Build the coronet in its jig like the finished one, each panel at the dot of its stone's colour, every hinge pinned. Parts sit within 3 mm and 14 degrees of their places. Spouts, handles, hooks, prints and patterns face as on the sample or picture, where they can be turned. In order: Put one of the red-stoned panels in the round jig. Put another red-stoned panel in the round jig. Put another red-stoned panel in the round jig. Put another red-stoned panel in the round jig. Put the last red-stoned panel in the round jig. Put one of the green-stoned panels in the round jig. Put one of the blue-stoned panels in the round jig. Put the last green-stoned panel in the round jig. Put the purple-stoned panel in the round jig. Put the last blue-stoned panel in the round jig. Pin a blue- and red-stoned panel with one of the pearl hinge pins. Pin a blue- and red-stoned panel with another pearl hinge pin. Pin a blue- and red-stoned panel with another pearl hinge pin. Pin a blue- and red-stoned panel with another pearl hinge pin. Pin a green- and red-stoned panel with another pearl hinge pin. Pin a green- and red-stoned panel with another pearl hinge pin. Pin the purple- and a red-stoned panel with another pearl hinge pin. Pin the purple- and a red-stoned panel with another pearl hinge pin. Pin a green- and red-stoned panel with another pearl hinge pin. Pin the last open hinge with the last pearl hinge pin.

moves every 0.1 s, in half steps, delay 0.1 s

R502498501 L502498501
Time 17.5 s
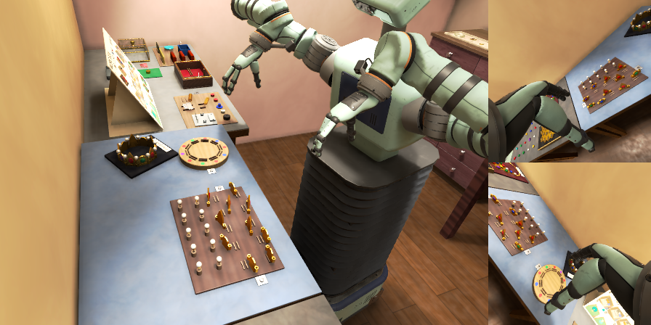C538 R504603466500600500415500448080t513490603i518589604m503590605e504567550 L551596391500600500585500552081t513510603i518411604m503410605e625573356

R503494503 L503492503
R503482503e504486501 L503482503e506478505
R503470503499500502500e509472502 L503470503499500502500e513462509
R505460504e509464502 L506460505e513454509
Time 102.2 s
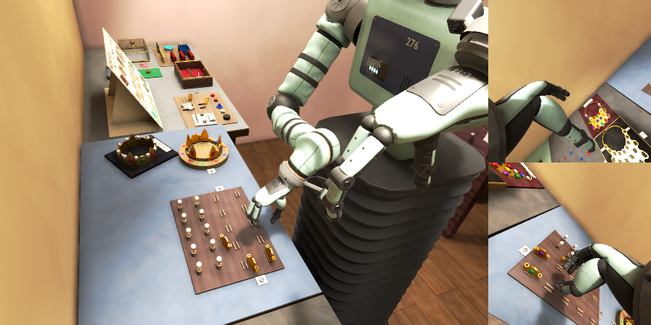C538 R521644374499600501405500469022t513522604i520557605m506557605e533612455 L532549303500600500594500535081t513510603i518411604m503410605e625524299

R514530465e495486472
R506528487
R501516498
hold
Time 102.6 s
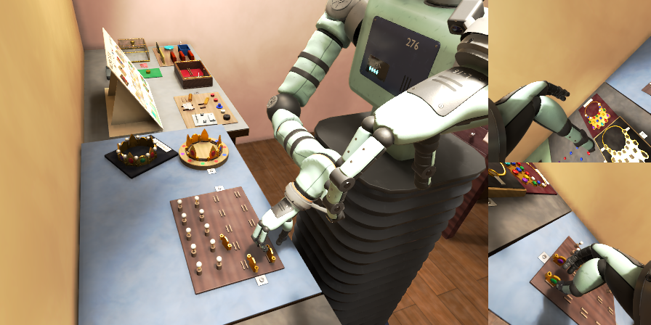C538 R523650368500600500406500466022t513522604i520557605m506557605e532610451 L532549303500600500594500535081t513510603i518411604m503410605e625524299

R500498503
hold
hold
R502508501t500503500i500498500m500497500
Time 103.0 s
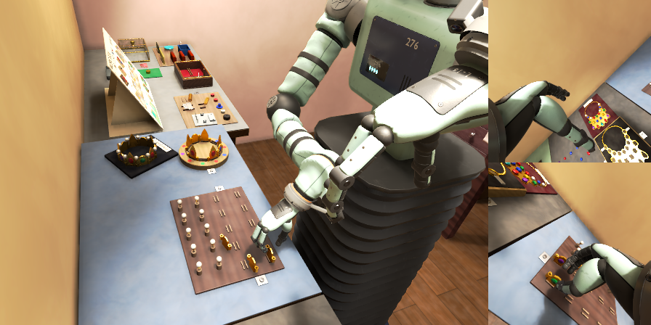C538 R523650368500600500406500466022t513522604i520557605m506557605e532610451 L532549303500600500594500535081t513510603i518411604m503410605e625524299

R503518503500498500500t500505500i500496500m500495500
R502518504m500495500
R499516504t500504500i500496500m500495500
R500510503t500504500i500496500m500495500
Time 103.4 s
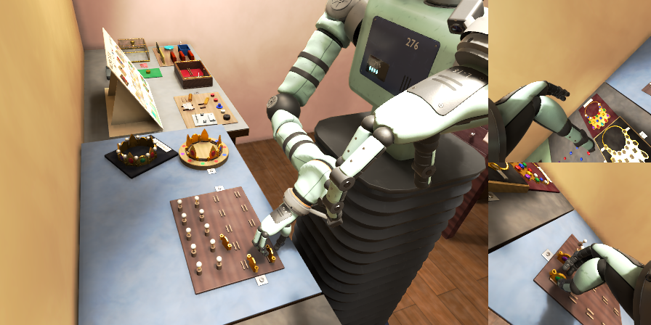C538 R523654368500600500406500465013t513526604i520553605m506551605e532610451 L532549303500600500594500535081t513510603i518411604m503410605e625524299

Rt500504500i500496500m500495500
Rt500504500i500496500m500495500
Rt500504500i500496500m500494500
Rt500504500i500496500m500495500
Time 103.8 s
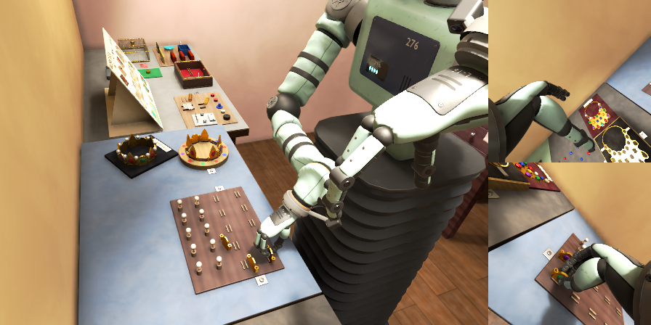C538 R523655368500600500406500465004t513530605i520548605m506545606e532610451 L532549303500600500594500535081t513510603i518411604m503410605e625524299

Rt500499500i500495500m500499499
Ri500495500
Rt500505498i500500499m499496498
Rt501511497i499499499m499494498
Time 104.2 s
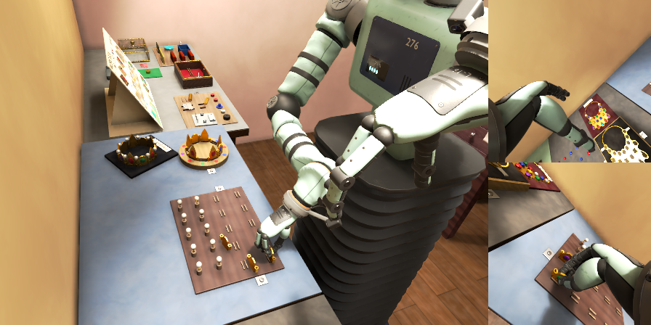C538 R523655368500600500406500465002t513529605i520544606m506544605e532610451 L532549303500600500594500535081t513510603i518411604m503410605e625524299

R502496501i499500499m499495499
R502480504t500509497
R499464507500496500500t500507498i499498499m500495498
R489452525500476500500e460486534
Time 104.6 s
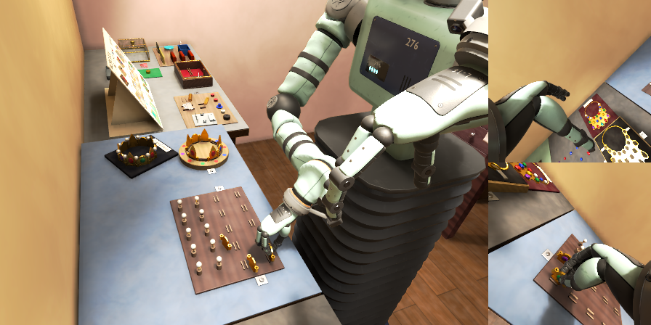C538 R523651369500600500407500464000t513532604i520546605m505543606e532610452 L532549303500600500594500535081t513510603i518411604m503410605e625524299

R477446546500452500500e424470567
R468456562500432500500e406452594
R464472567500420500500e407436605
R464482567501416498500e418426601
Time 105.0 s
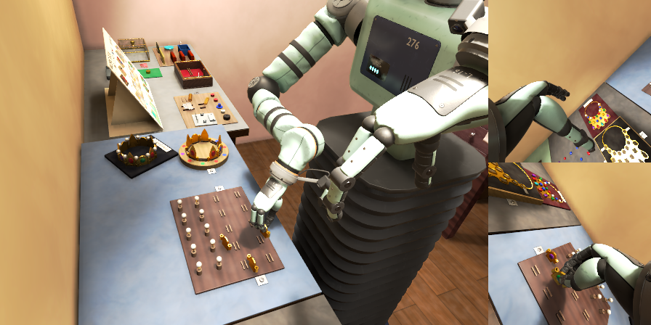C538 R517643380499600500434500425000t513531605i519546605m506543606e514601471 L532549303500600500594500535081t513510603i518411604m503410605e625524299

R469488563501416498500e433420590
R470492559501416498500
R470494556501416498500
R472496555501416498500
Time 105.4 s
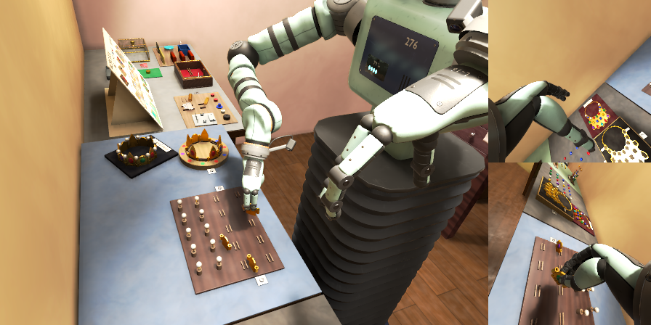C538 R510642393499600502492501400000t513531605i519546605m506543606e502583487 L532549303500600500594500535081t513510603i518411604m503410605e625524299

R470496553501416498500
R469494552500416500500e490464512
R470494551498416499500
R474496549500416497500i500498499m499495497
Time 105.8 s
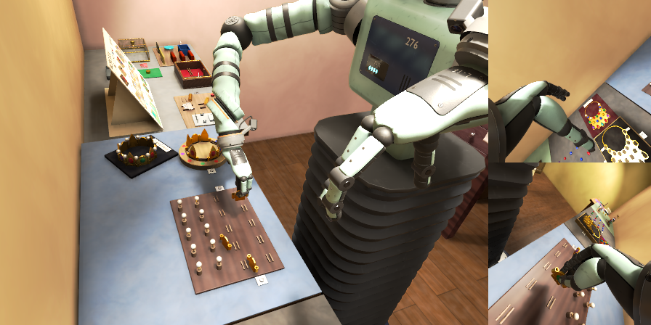C538 R504641404498600501552502415000t513531605i519546605m506543606e499574491 L532549303500600500594500535081t513510603i518411604m503410605e625523299

R475498550500416497500
R475498550500416500500
R474498549500416500500
R474496549500414500500
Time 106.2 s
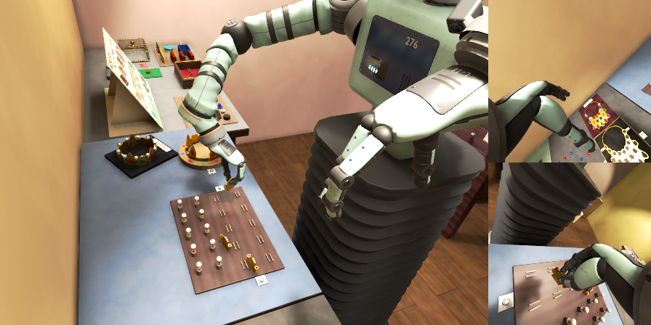C538 R498642415499600499593501462000t513531605i520546605m505543605e498575486 L532549303500600500594500535081t513510603i518411604m503410605e625523299

R474496552502414501500
R474498552502416501500
R474498552502416501500
R472498555500416503500e493484481
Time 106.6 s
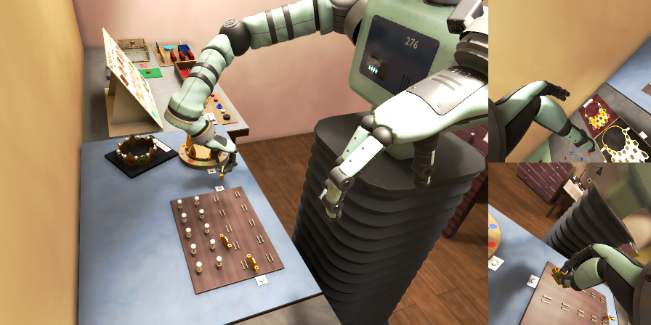C538 R492641426499600498597502526000t513531605i520546605m505543605e497573480 L532549303500600500594500535081t513510603i518411604m503410605e625523299

R470498556500416503500
R470498559502416501500
R468498562502416501500t499507498
R465502565502416501500
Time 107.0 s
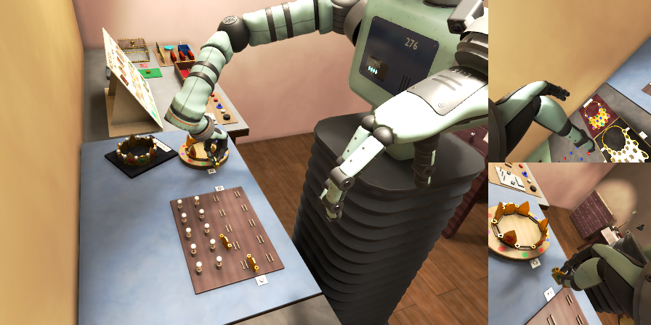C538 R485642438499600497563503578000t513531605i520546605m505543605e497571482 L532549303500600500594500535081t513510603i518411604m503410605e625524299

R464504569502416501500
R464508569502424501500
R467512564500438500500
R479518543499462502500
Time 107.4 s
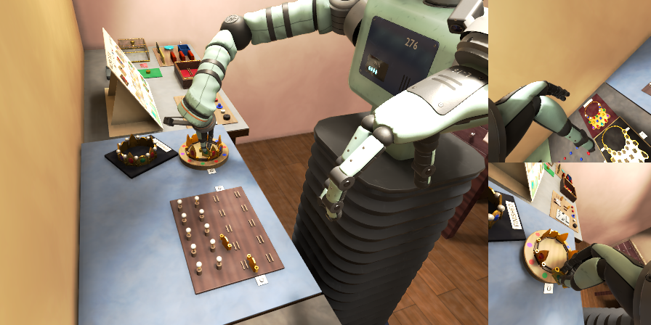C538 R478644452501600497512503599000t513531605i520546605m505543605e499574493 L532549303500600500594500535081t513510603i518411604m503410605e625524299

R492522519500486503500
R499516507
hold
R502498501500500500500
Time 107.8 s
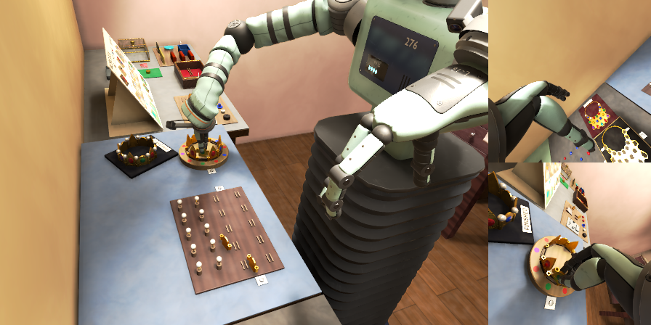C538 R476647454500600497505503600000t513531605i520546605m505543605e501577495 L532549303500600500594500535081t513510603i518411604m503410605e625524299

hold
hold
R502496501500488500500
R502496501498478499500
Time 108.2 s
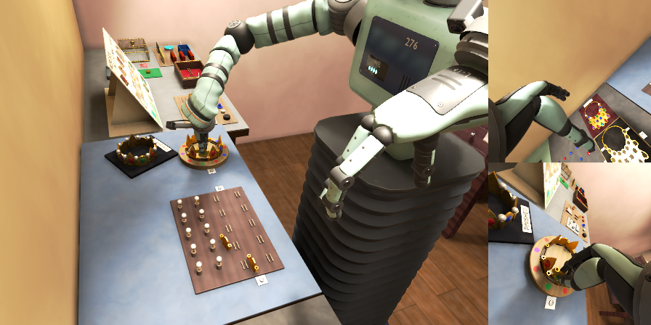C538 R476647454501600497501503600000t513531605i520546605m505543605e501577495 L532549303500600500594500535081t513510603i518411604m503410605e625524299

R500498503497474500500t498507498
R500498503497474500500
R502496501498474499500
R502496501498476499500
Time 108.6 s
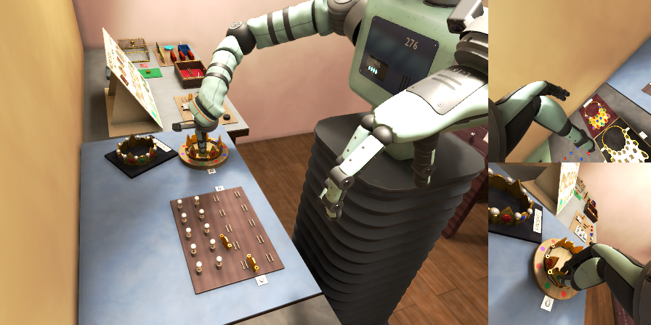C538 R476647454502600496482504598000t513531605i520546605m505543605e502579499 L532549303500600500594500535081t513510603i518411604m503410605e625524299

hold
R500498503499496502500
hold
R502496501500500500500
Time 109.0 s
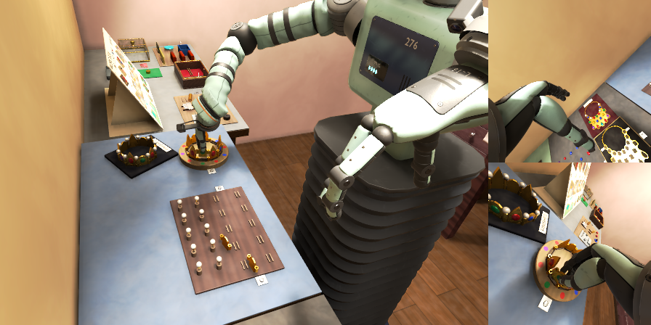C538 R476647454503600496476505597000t513531605i520546605m505543605e503580500 L532549303500600500594500535081t513510603i518411604m503410605e625524299

hold
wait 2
R503500503500502500500
R502504504
R500510503498502499500
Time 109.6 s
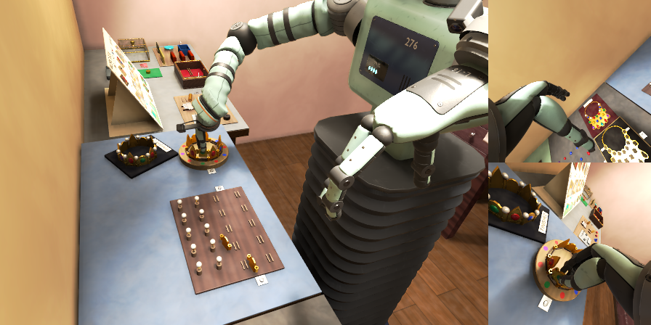C538 R476648455503600496477505597000t513531605i520546605m505543605e503580500 L532549303500600500594500535081t513510603i518411604m503410605e625524299

R500512503
R502508507
R502506510
R502504510
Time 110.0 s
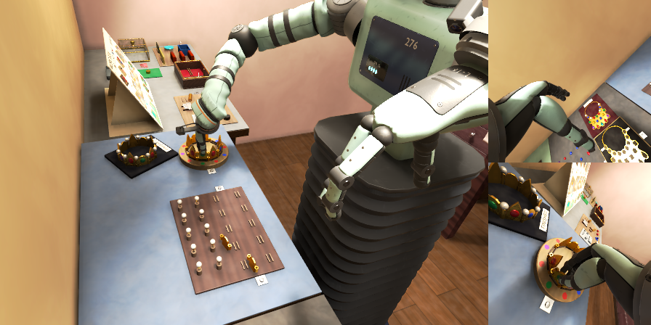C538 R476650455503600495477506597000t513531605i520546605m505543605e504581500 L532549303500600500594500535081t513510603i518411604m503410605e625524299

R502504507
R502506501
R502506501
R502502501
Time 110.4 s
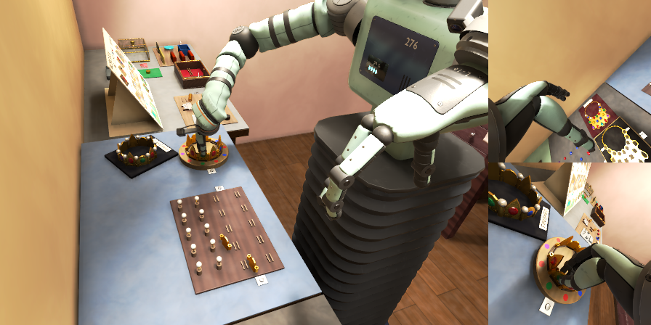C538 R476652456503600495477506597000t513531605i520546605m505543605e504583500 L532549303500600500594500535081t513510603i518411604m503410605e625524299

hold
R502498501
hold
hold
R502500501t499503499i500499500m500497499
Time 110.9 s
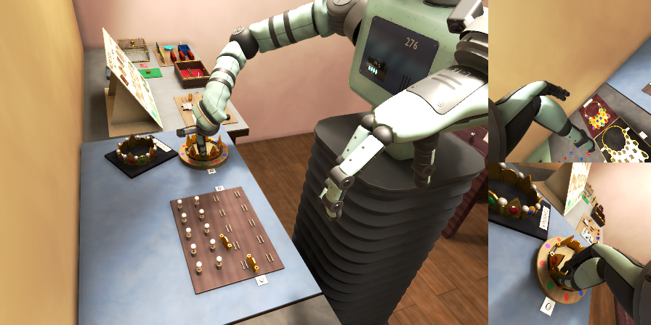C538 R476652456503600495477506597000t512531605i520546605m505543605e504583500 L532549303500600500594500535081t513510603i518411604m503410605e625524299

Rt499500500i500500501m500499500
Rt500499500i500501500m500501500
Rt500499500i500502500m500502500
Rt500498500i500503500m500503500
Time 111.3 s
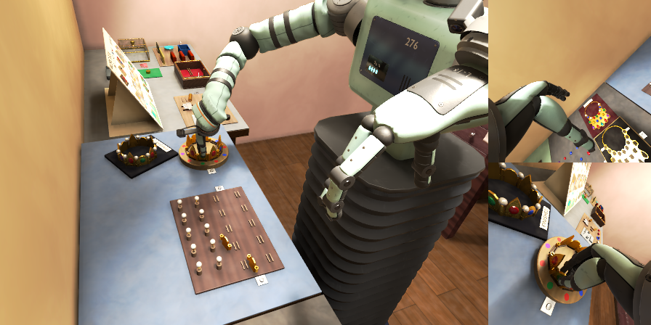C538 R476652456503600495477506597003t512529605i520547605m505544605e504583500 L532549303500600500594500535081t513510603i518411604m503410605e625524299

Rt500497500i500503500m500503500
R502494504t500492500i500509500m500511500
R502488501m500511500
R503478497500502500500t500495500i500506500
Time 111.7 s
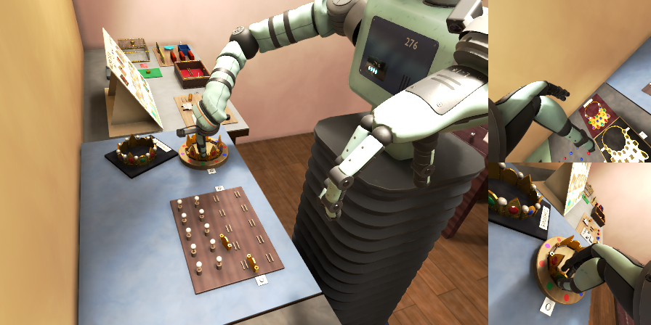C538 R476651456503600495477506597018t512523605i520554605m506553605e504582500 L532549303500600500594500535081t513510603i518411604m503410605e625524299

R508466488500510500500
R517464465502534501500
R525472440502560501500
R529480430500576500500
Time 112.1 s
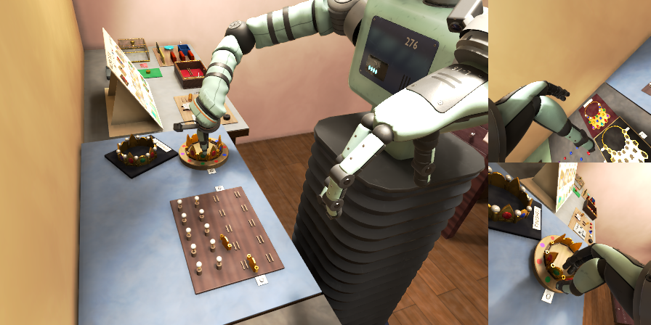C538 R479645448501600495502505600022t512521605i520557605m506557606e499576492 L532549303500600500594500535081t513510603i518411604m503410605e625524299

R529486430500582500500t500501500
R528490434501584498500
R528492440500584500500
R525494443500584500500
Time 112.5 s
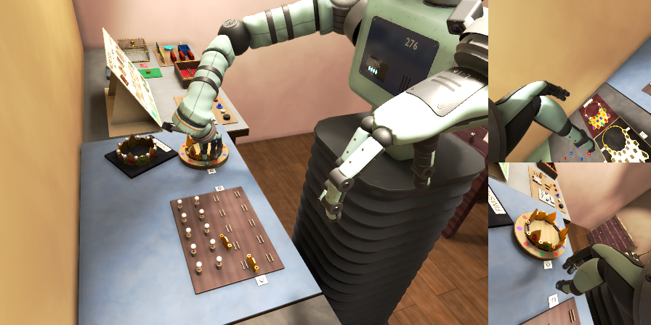C538 R485643433498600496561504579022t512522605i520557605m506557606e497572477 L532550302500600500594500535081t513510603i518411604m503410605e625524299

R524498447498584499500
R523498449498584499500
R523498449498584499500
R522498450498584499500
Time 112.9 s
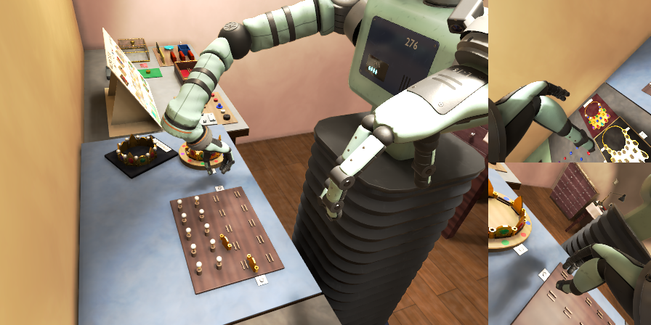C538 R490643421497600499597504526022t512522605i520557605m506557606e498573474 L532549303500600500594500535081t513510603i518411604m503410605e625524299

R520498452498584499500
R522498453498584499500
R522498453497584500500
R521498454497586500500
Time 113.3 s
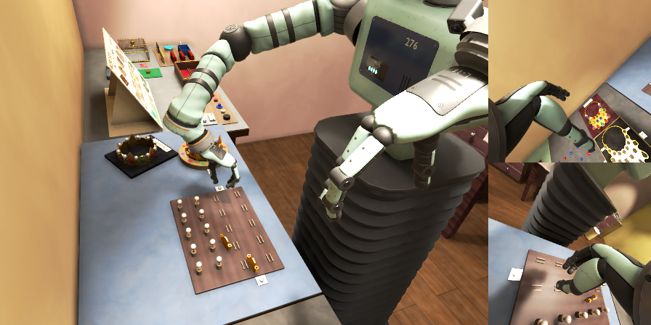C538 R495643409497600501593503463022t512522605i520557605m506557606e498576479 L532549303500600500594500535081t513510603i518411604m503410605e625524299

R520498452497586500500
R520498452497584500500
R520498452497584500500
R520498452497584500500
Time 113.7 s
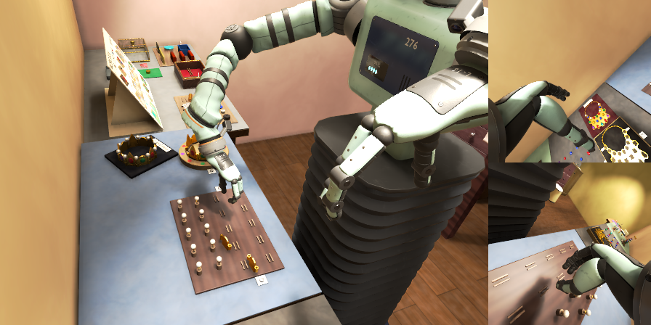C538 R499644398499600503551503414022t512522605i520557605m506557606e499576483 L532549303500600500594500535081t513510603i518411604m503410605e625524299

R523498451496584502500
R526498448496582502500
R528496445496582502500
R525498443496584502500
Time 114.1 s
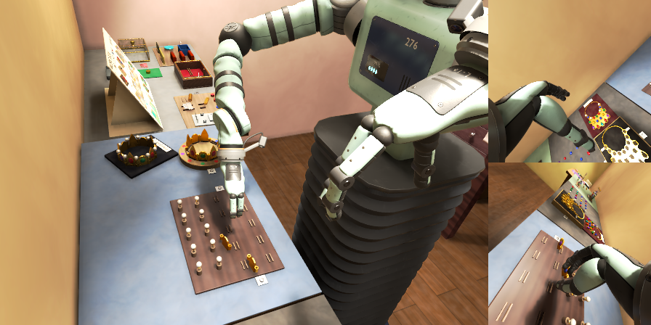C538 R504644386501600503490503401022t512522605i520557605m506557606e499578478 L532549303500600500594500535081t513510603i518411604m503410605e625524299

R524496439496586505500
R526498436497586503500
R527504431497584503500
R528510434498576506500
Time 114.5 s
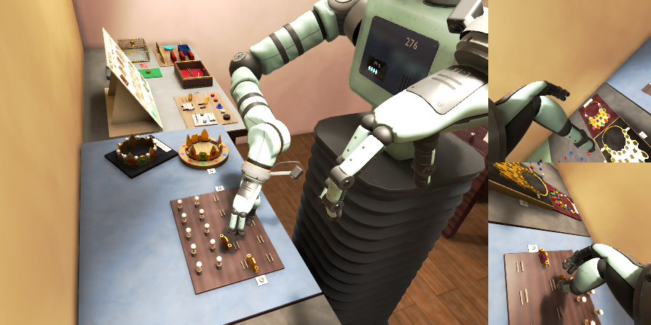C538 R509645371502600501432502427022t512522605i520557605m506557606e509593461 L532549303500600500594500535081t513510603i518411604m503410605e625524299

R525516440498566506500
R518520460499542504500
R510520482500518503500e527506468
R503512497e509498487
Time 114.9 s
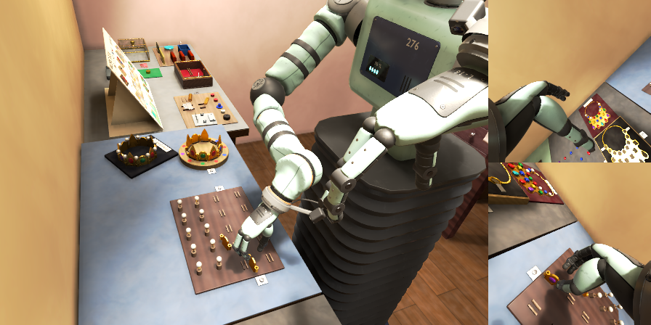C538 R513650362501600501412501453022t512522605i520557605m506557606e521598447 L532549302500600500594500535081t513510603i518411604m503410605e625524299

R500502503
R502498504499500502500
hold
R502496501
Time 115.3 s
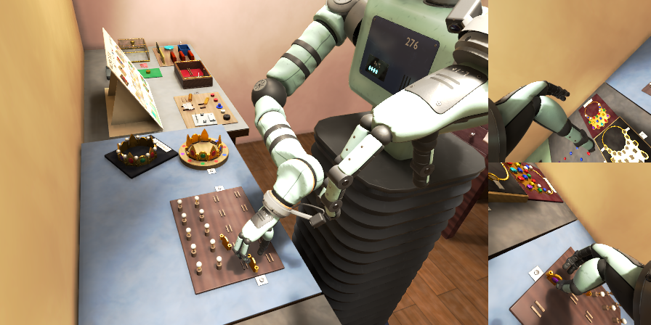C538 R513650362500600500411500454022t512522605i520557605m506557606e521598446 L532549303500600500594500535081t513510603i518411604m503410605e625524299

hold
hold
hold
R500508503t500505500i500497500m500497500
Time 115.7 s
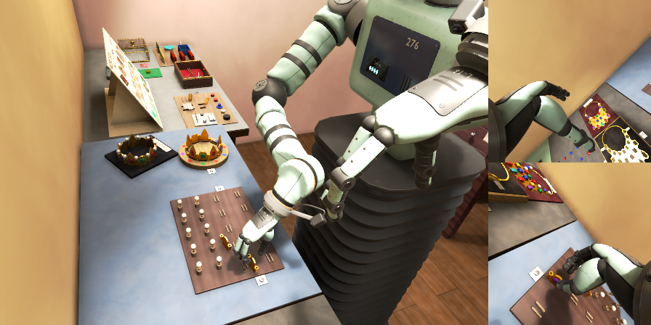C538 R513650362500600500412500453022t512522605i520557605m506557606e521598447 L532549303500600500594500535081t513510603i518411604m503410605e625524299

R499516502t500507500i500495500m500494500
R499516502t500507500i500495500
R502514501t500507500i500495500m500494500
R502508501t500507500i500495500m500494500
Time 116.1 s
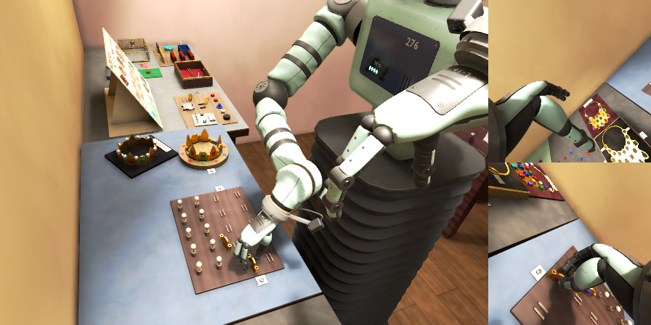C538 R513654361500600500412500453009t513530605i520551605m506551606e522599446 L532549303500600500594500535081t513510603i518411604m503410605e625524299

Rt500507500i500495500m500494500
R502498504t500505499i500494500m500494499
Rt500502499i500494500m500499499
Rt501508497i500498499m499497498
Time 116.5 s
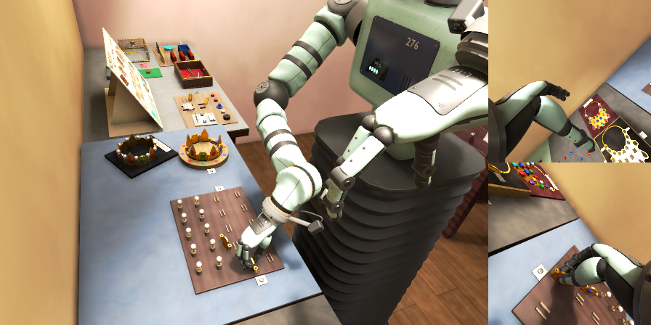C538 R513655361500600500412500453002t512532606i520546606m506546606e522599446 L532549303500600500594500535081t513510603i518411604m503410605e625524299

Rt501513496i499498498m499496498
hold
Rt501511497
Rt501509497i499496499m500495498
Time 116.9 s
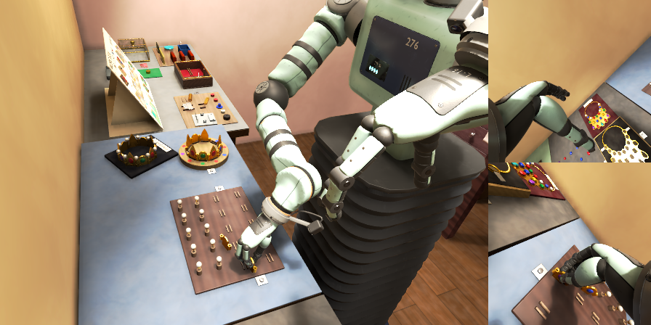C538 R513655361500600500412500453000t513535605i520548606m505547606e523599446 L532549303500600500594500535081t513510603i518411604m503410605e625524299

R502494501
R500480503
R499462507498498499500
R490446523498486499500
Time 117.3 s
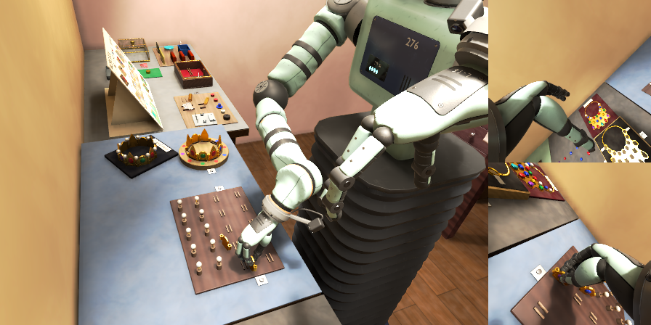C538 R513651362500600500412500453000t513534605i520547606m506547606e521599447 L532549303500600500594500535081t513510603i518411604m503410605e625524299

R481438544500472500500e445474555
R467446566500454500500e429460586
R457460587500438500500e426450613
R452474599503426500500e434438626
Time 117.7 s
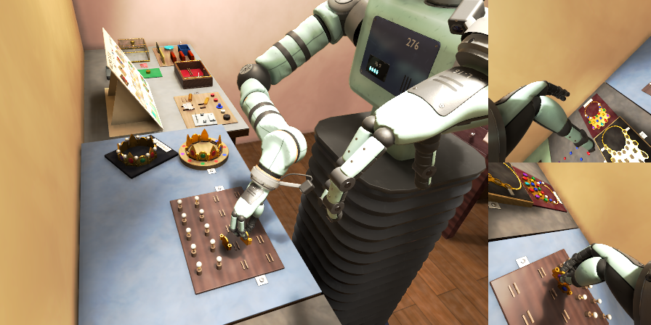C538 R506640375500600500432500427000t513534605i520547606m506547606e507591466 L532549303500600500594500535081t513510603i518411604m503410605e625524299

R454488600503420500500e450430620
R456494597501418498500
R457496593501416498500
R456496588501418498500
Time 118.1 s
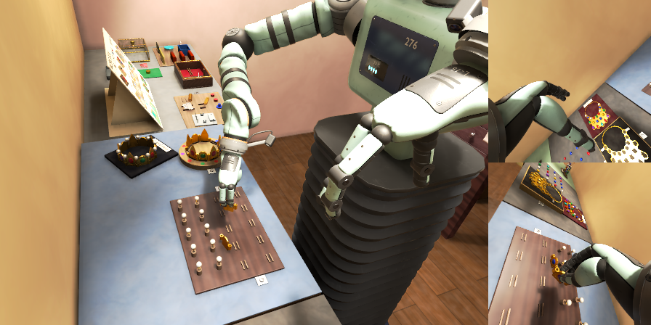C538 R496639396499600502488502401000t513534605i520547606m506547606e499575489 L532549303500600500594500535081t513510603i518411604m503410605e625524299

R454496584501420498500
R455496583500420500500
R458494583500416500500
R460496584500414500500
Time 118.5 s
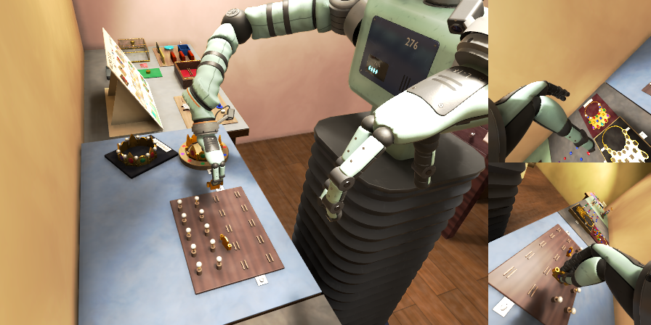C538 R487639414498600502547503412000t513535605i520547606m506547606e499571497 L532549303500600500594500535081t513510603i518411604m503410605e625524299

R460498587500414500500
R459498588501416498500
R457498590503416500500
R455498593502416501500
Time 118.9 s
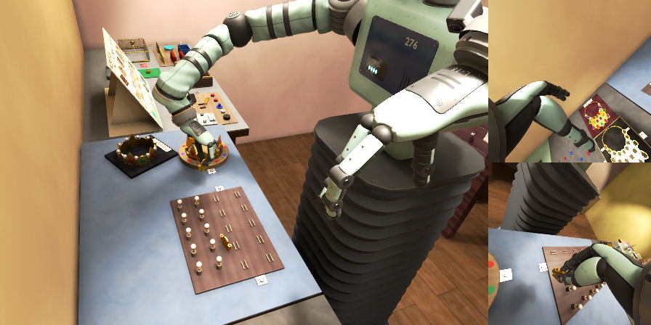C538 R477639433497600500591502458000t513535605i520547606m506547606e498572494 L532549303500600500594500535081t513510603i518411604m503410605e625524299

R454500597502418501500
R451502600502422501500
R452508599502430501500t500508497i499495498
R461516585502444501500
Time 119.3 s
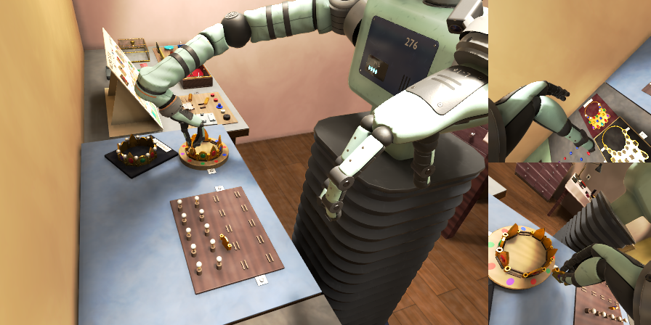C538 R467640454498600497599503514000t513534605i520547606m506547606e498571491 L532549303500600500594500535081t513510603i518411604m503410605e625524299

R468524568502458501500
R480528541503478503500
R494528519503492503500
R499518507
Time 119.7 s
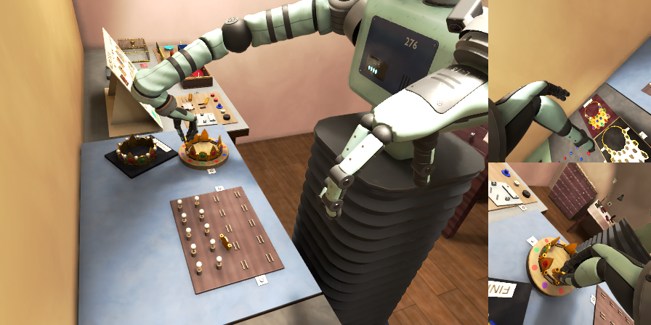C538 R462646464498600498594503533000t512534605i520546605m506547606e499575489 L532549303500600500594500535081t513510603i518411604m503410605e625524299

hold
hold
hold
hold
R502500504493498502500
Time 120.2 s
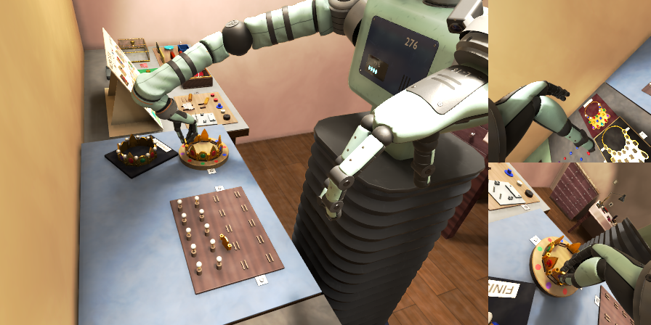C538 R462647464497600498594503533000t512534605i520546605m506547606e499576489 L532549303500600500594500535081t513510603i518411604m503410605e625524299

R500504503489498504500
R500508503
R503510503497500500500
R507508504
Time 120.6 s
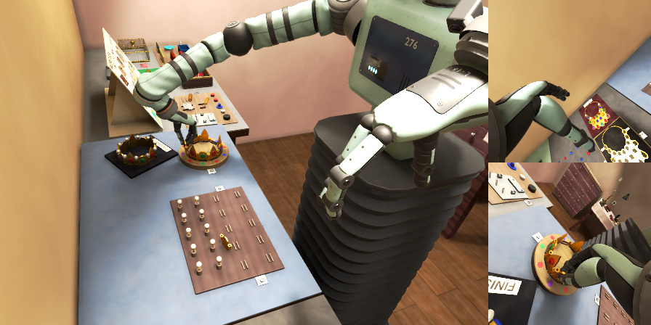C538 R462649464496600493594506534000t512534605i520546605m506547606e500577490 L532549303500600500594500535081t513510603i518411604m503410605e625524299

R509504505e500498506
R509504505e500496503
R505504504
R503504503
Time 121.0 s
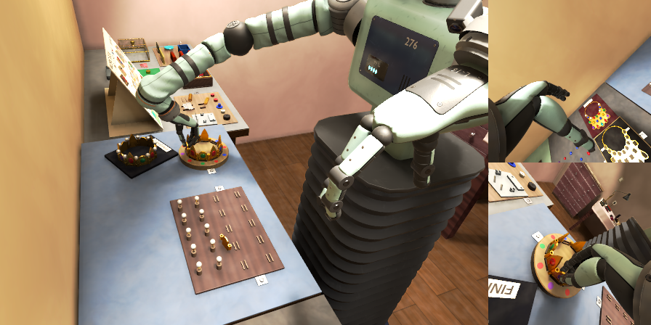C538 R463651464496600493594506534000t512534605i520546605m506547606e500577491 L532549303500600500594500535081t513510603i518411604m503410605e625524299

R502506501
hold
hold
hold
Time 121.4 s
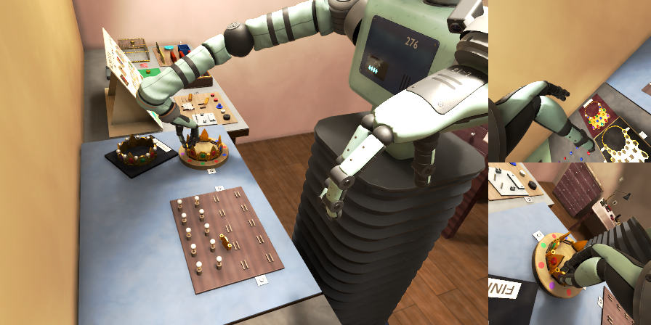C538 R463652464496600493594506534000t512534605i520546605m506547606e500577491 L532549303500600500594500535081t513510603i518411604m503410605e625524299

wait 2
R503500503t500505499i500498499m500498499
R503502503t501500500i500499500m500499500
Rt500499500i500501500m500501500
Rt500499500i500502500m500502500
